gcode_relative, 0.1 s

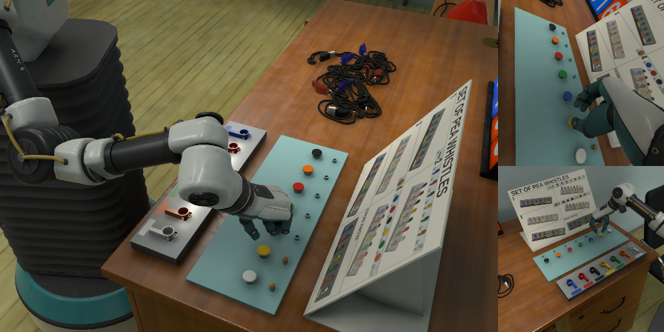R 562 -419 61, 2 3 -100, 85 52 3, 17, tips 15 31 124, 24 63 125, 7 63 126, -10 40 66, -22 39 60. Camera 570 -971 701, -5 75 -66, 100 7 0

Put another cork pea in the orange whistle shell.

G91 G1 X9.0 Y-6.7 Z-4.0 A0.0 B0.1 C-2.6 S17.0
